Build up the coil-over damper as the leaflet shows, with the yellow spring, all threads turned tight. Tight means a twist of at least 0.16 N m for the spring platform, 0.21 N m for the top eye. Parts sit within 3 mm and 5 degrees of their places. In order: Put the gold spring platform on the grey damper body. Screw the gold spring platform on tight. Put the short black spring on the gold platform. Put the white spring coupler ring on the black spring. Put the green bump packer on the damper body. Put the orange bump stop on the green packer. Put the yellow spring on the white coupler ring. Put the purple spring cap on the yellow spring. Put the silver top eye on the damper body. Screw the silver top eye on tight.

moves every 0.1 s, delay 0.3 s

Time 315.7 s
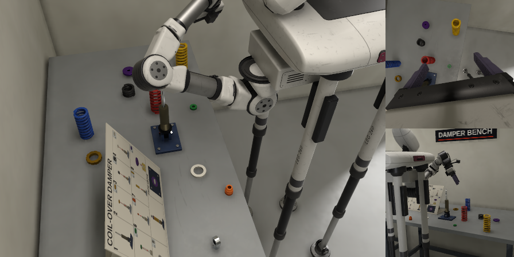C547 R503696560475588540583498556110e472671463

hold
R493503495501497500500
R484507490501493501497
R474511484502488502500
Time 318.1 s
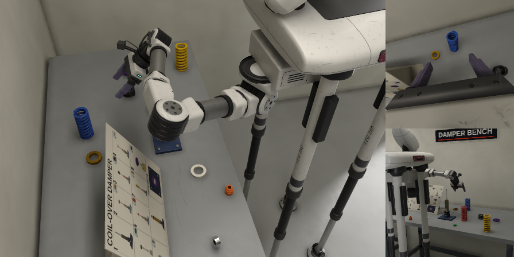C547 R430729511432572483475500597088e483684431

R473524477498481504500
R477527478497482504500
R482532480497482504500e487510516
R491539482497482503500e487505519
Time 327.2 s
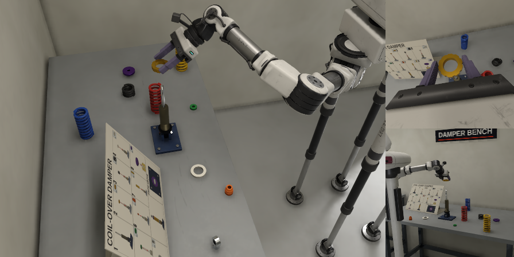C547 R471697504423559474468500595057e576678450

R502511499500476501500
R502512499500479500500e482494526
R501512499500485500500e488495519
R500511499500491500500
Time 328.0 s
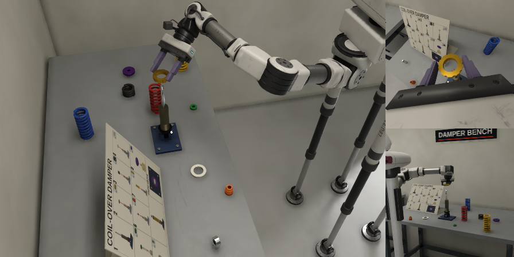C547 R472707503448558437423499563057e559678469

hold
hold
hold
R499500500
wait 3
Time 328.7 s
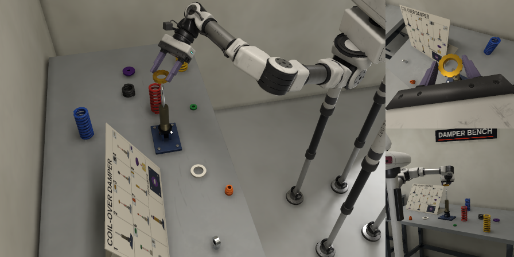C547 R472707503449559437422499563057e559678469

R500508500
R500519500499499500500
R499532500
R500542501
R500545500
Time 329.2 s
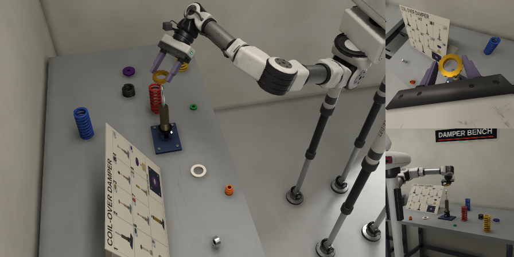C547 R472708503449559437422499563057e559679469

R500543499
R500533500
R500522500
R501511500
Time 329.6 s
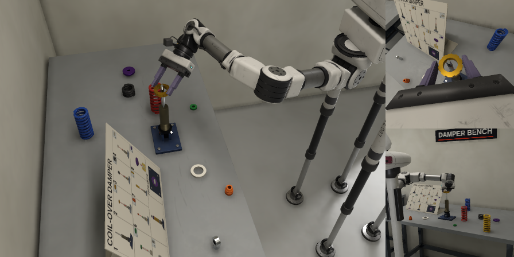C547 R472725503449558436421500562057e556686468

hold
hold
hold
R500507500500499500500
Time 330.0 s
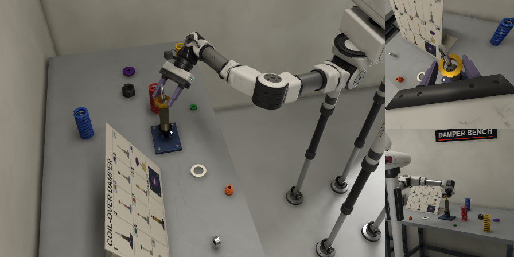C547 R472735503449558436422500562057e555692467

R500515501e498501503
R500522501e498498504
R500525500e498500503
R500533500
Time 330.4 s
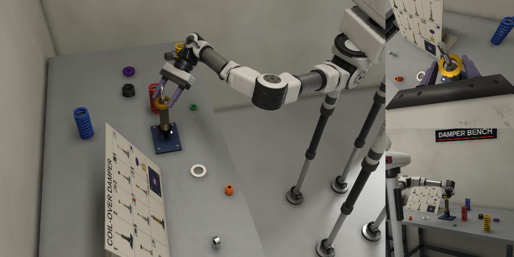C547 R472737503450558436421500561057e555692468

R500540500
R500542500
R500538500
R500528500
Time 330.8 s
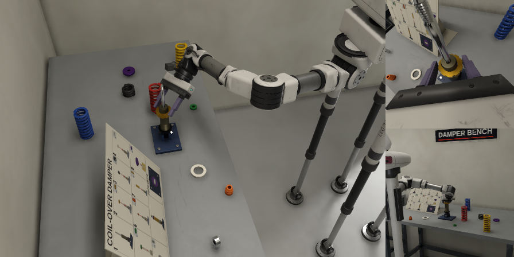C547 R472750503450558436421500561057e554694469

R500518500
R500508500
R500502500
hold
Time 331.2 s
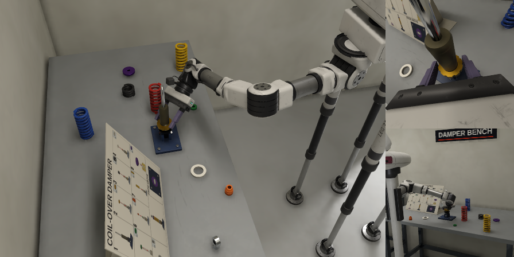C547 R472764503450558436421500561057e552702470

hold
R499501500501506500500
R499501500501513499500
R498501500501521499500
R498501500501528499500
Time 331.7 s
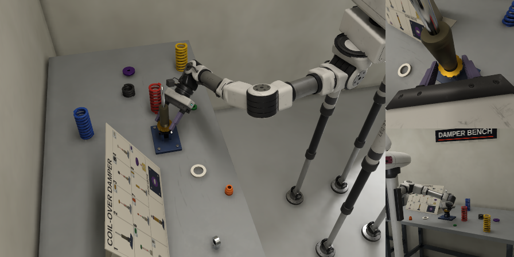C547 R472765503449558436422500562057e552703470

R498501501500532499500
R498501501500534499500e534486466
R499501501500536498500
R499501501500536498500e535485473
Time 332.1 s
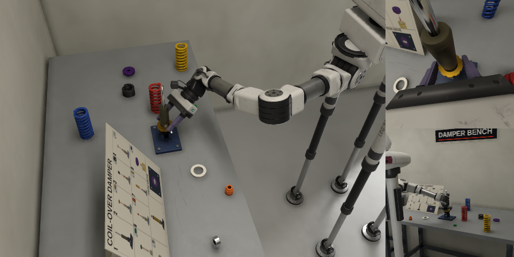C547 R472765503434559454442500582057e559700460

R500502501499535498500
R500502501499535498500
R501503501499535498500
R501503501499534498500
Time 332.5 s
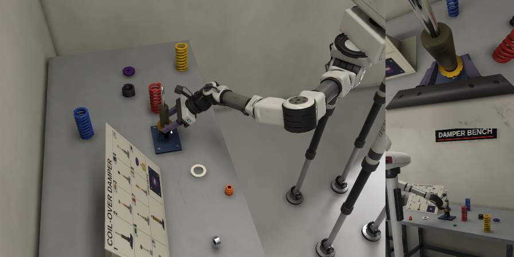C547 R471766504421561498498500600057e574694447

R501503501499532499500
R501501500498529499500e477459541
R501501499497522499500
R501501499498515500515
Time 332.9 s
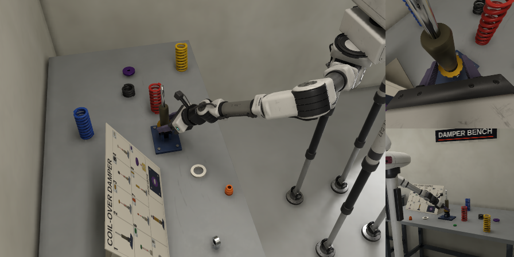C547 R471766505432562538548499588057e579680447

R501501499498508500500
hold
hold
R499499499
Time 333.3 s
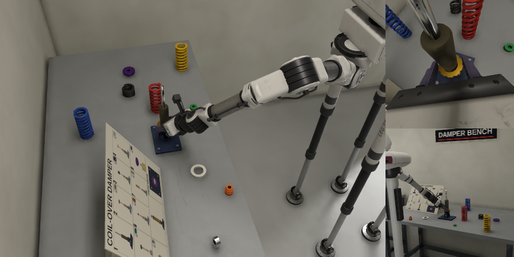C547 R472766506447563556572499570057e571670460

hold
hold
hold
R499500500501493501500
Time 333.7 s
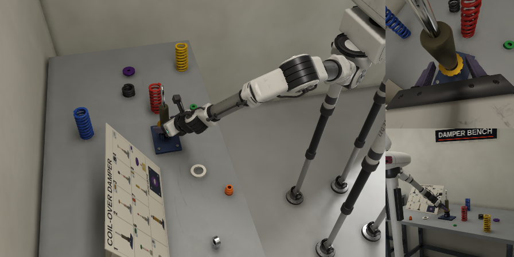C547 R472766505447564555572500569072e571669461

R499500500501485501500
R499501499500476500500
R499501499500469499500e520536463
R500501498500466499500e517552462
R500499497500464500500e505551476
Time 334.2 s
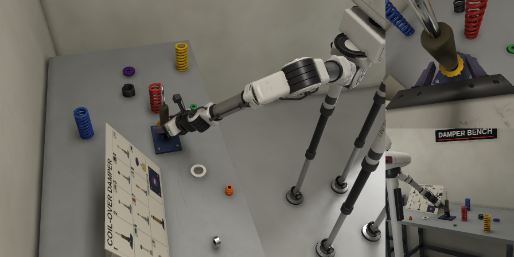C547 R472766505441564550564500576072e573670458

R499498497499463501500
R499499497499461501500e475528511
R499500497500460500500
R499501498500460500500e461513532
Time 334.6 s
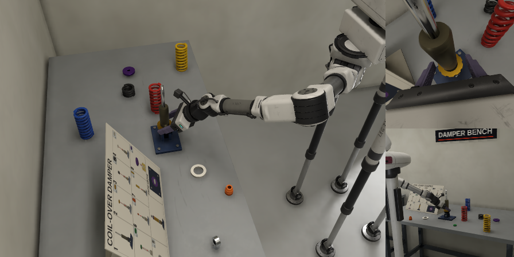C547 R472766505425565517521500598072e579687445

R500501498499460500500
R501500499499460500500
R502500499499460500500
R502501499499460500500
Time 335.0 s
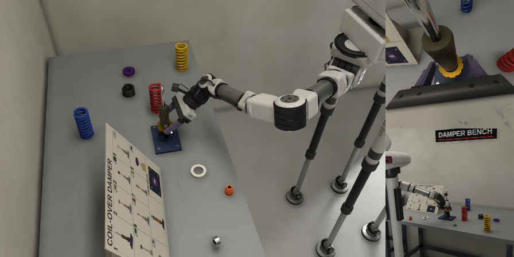C547 R471766504428564473464500593072e566697452

R502502499499460500500e470507551
R502501499499460500500e473494556
R502499500499460500500e477487560
R502498501500461500500e481495558
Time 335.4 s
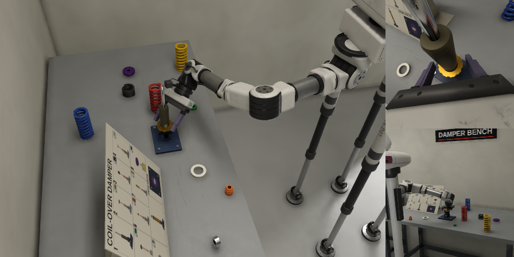C547 R472766503456564437418500558072e552704470

R501498501500463500500
R501499501500466500500
R501501501500472500500
R502501500499480500478
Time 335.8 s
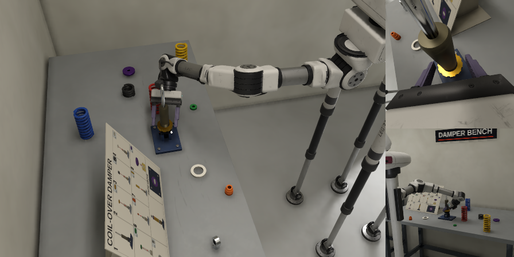C547 R473766502499564423400501502072e542701494

R501500499499488501500e498510525
hold
hold
hold
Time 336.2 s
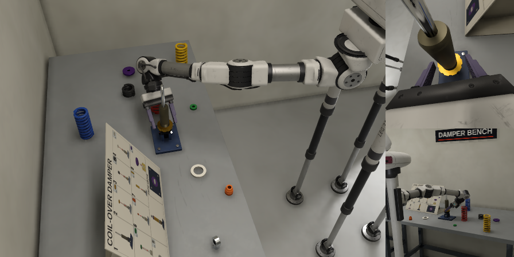C547 R473766503529564428407501463072e538711512

R500500500500500500500
hold
R499500499500504500491
R498500499500511500500
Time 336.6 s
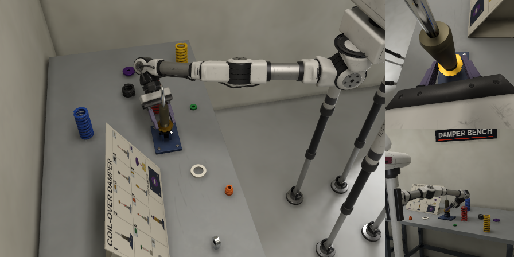C547 R474766503533563430410500457056e538712515

R498500499500520500500
R497500499500528500500
R497500499500534500500
R496500499500537500500
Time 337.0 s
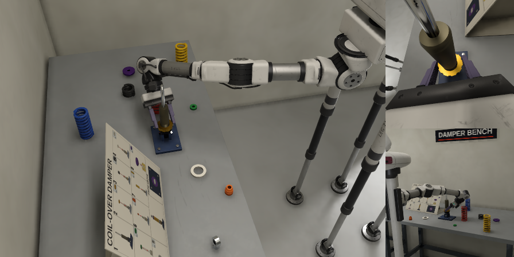C547 R474766503526563427406500467056e539709511

R496500499500538500500
R496500500501539500500
R496500500500539500500
R496500501500539500500e524485456
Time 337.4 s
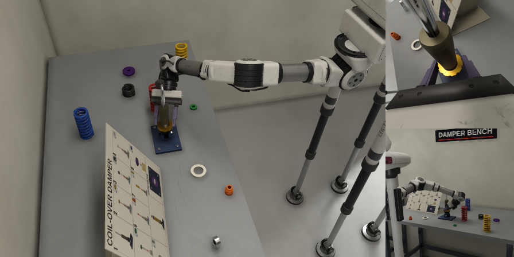C547 R473766503487563423401500517056e542697494

R496500501500539500500e527490454
R496500501500540500500e531490455
R497500502500540500500e535500452
R497500502500539500500
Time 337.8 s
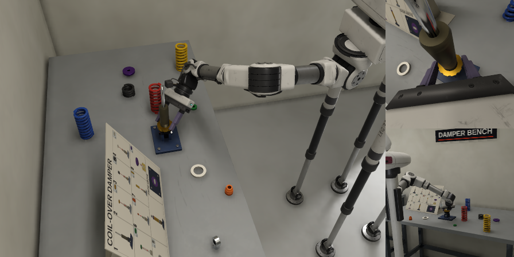C547 R472766503448564443427500568056e551687476

R497500503500539500500e537507459
R497500503500539500500
R498500503500539501500e528489481
R498500503500539501500
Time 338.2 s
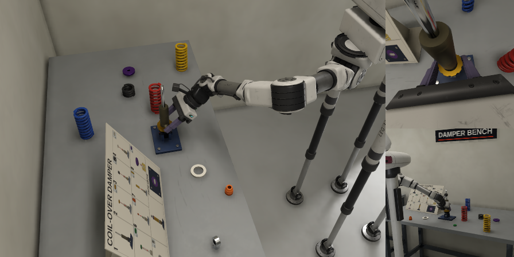C547 R472766504425564482476500597056e566685457

R499500503500538500500
R499500503500536501500
R499500503500530501500e486479523
R499500503499521501500
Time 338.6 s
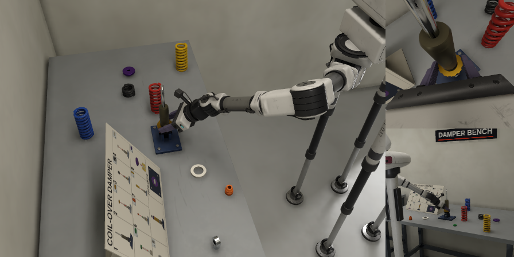C547 R472766505428564526534500594056e578681448

R499500502499513500517
hold
hold
R499500501500500501500
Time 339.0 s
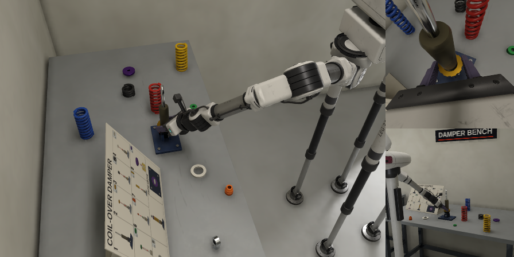C547 R472766506443564552567499574056e574671456

hold
hold
hold
hold
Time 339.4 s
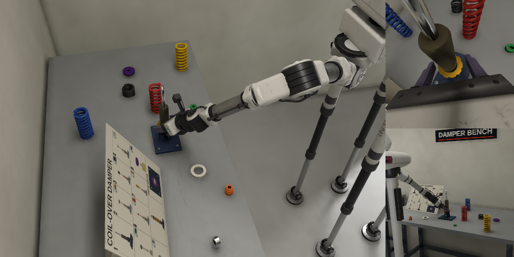C547 R472766506444564553569500572073e572671458

R499500500500493500500
R499500499500486500500
R499500500500477500500
R499501499500469500500
R500501498500464500500e511547470
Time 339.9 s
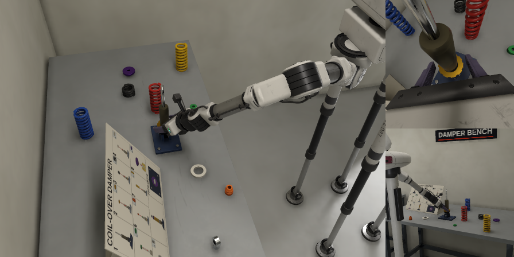C547 R472766506441564549564500577073e573671457

R500499496500462500500
R499498496500462500500
R499499497500462500500e473522515
R500500498500461500500e463505531
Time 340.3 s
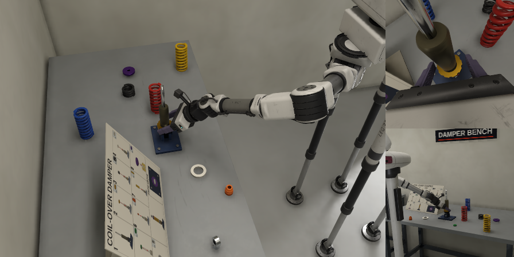C547 R471766505425564518523500597073e578683447

R500500498499461501500
R500500498499461500500
R501501498499461500500e463513542
R501500498499461500500
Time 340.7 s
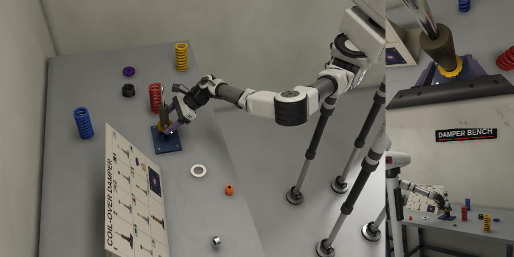C547 R471766504427564475467499594073e569693451

R501500499499461500500
R501500499500461500500
R502501500500462500500e476504550
R503501500499462500500e480494554
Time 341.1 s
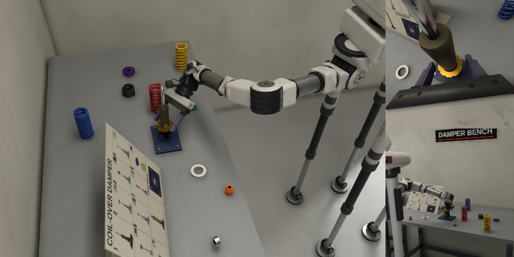C547 R472766503453564439421500561073e554698468

R502498500499462500500e483496556
R502499500500464500500
R501499501500468500500
R502501500500476500500
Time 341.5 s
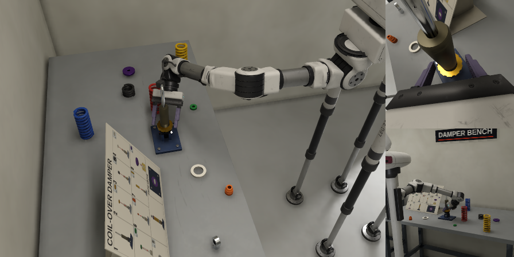C547 R473766502494563423400500509073e543701488

R501500500500484500478
R500499499499491500500
hold
hold
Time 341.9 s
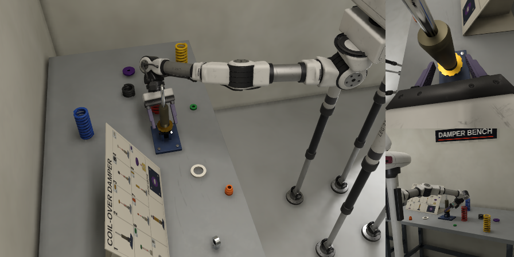C547 R474766503526564427406501467073e539708507

hold
R500500500
hold
hold
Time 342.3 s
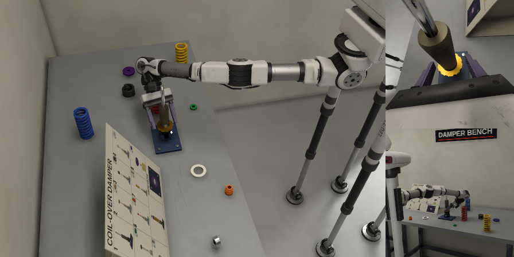C547 R474766503530563428408500462073e538711512

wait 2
R499500500500501500500
R499500499500507500490
R498500499500514501500
R498500498501524501500e505473464
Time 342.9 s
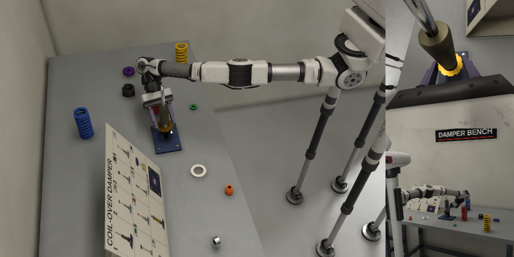C547 R474766503530563428408501462057e538711512

R497500498500532500500
R497500498500536500500
R497500499500537500500
R496500499500538500500
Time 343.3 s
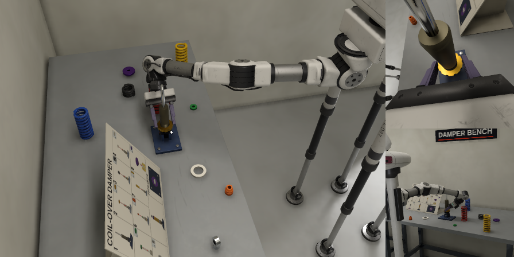C547 R473766503515563424402500481056e540704503

R496500499500539500500
R496500500500539500500e524480458
R496500500500539500500e527491453
R496500500500539500500
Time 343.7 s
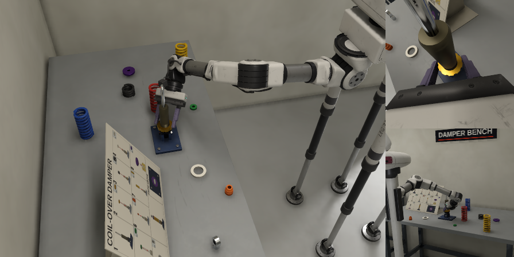C547 R473766503478563426404501529056e546691486

R496500501500539501500
R496500502500539501500e536503455
R497500502500539500500e538508456
R497500502500539500500e537512461
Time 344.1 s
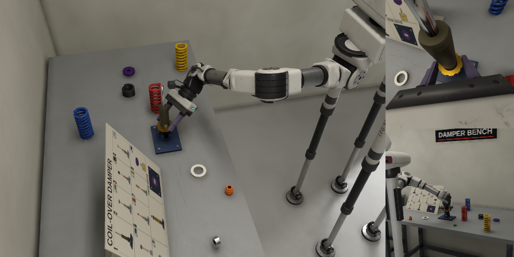C547 R472766504438564455441500581056e557685467

R497500503500539501500e530496476
R497500503500539501500e519477494
R498500504500538501500
R499500504500536501500
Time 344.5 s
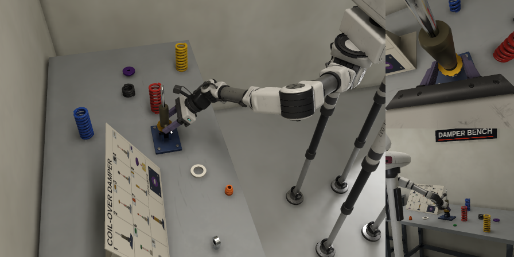C547 R472766504424565496495500600056e573687449

R499500503499533501500e485475526
R499500503499525501500
R499499503500517501516
R499499502500509501500
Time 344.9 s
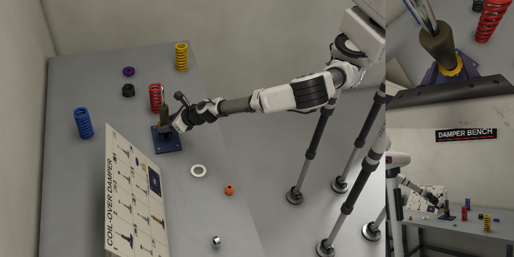C547 R472767505434564538549499587056e577674452

hold
R498499502
hold
hold
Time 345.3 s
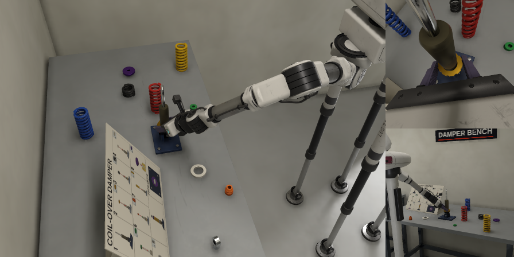C547 R472767505446564555571499570056e572671457

hold
hold
R500500500500493500500
R499500499500485500500
R499500499500476501500
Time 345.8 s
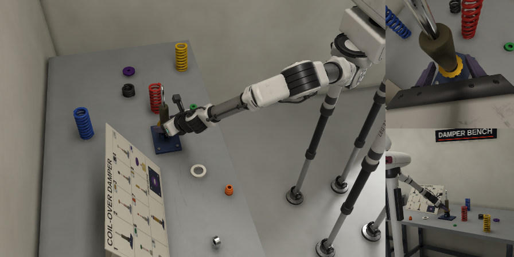C547 R472766506446564555571500570072e572672457

R499501499500469500500e517531469
R500501498500465499500e513548468
R500500496500463499500e501548481
R499499496499462501500e487537498
